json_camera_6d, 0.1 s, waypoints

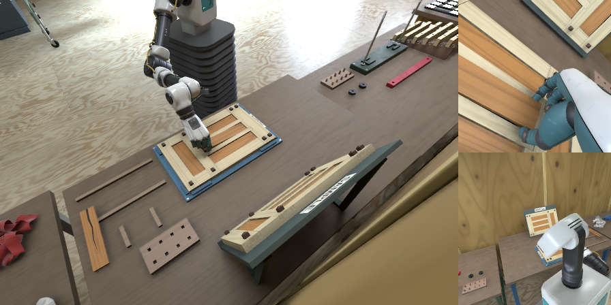R -100 -30 911, 6 61 79, 58 62 -53, 28, tips 15 17 124, 15 75 125, 6 44 67, -10 41 59, -22 40 54. Base. Camera 1560, -6 -61 -79
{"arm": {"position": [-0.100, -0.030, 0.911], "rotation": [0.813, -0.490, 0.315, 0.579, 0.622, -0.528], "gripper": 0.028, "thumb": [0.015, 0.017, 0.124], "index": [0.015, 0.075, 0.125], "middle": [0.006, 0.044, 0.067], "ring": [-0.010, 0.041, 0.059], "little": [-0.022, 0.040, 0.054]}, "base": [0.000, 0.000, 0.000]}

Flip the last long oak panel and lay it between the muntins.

{"arm": {"position": [-0.100, -0.030, 0.912], "rotation": [0.808, -0.495, 0.319, 0.586, 0.617, -0.526], "gripper": 0.013, "thumb": [0.015, 0.021, 0.124], "index": [0.015, 0.071, 0.125], "middle": [0.006, 0.044, 0.067], "ring": [-0.010, 0.041, 0.060], "little": [-0.021, 0.040, 0.054]}, "base": [0.000, 0.000, 0.000]}
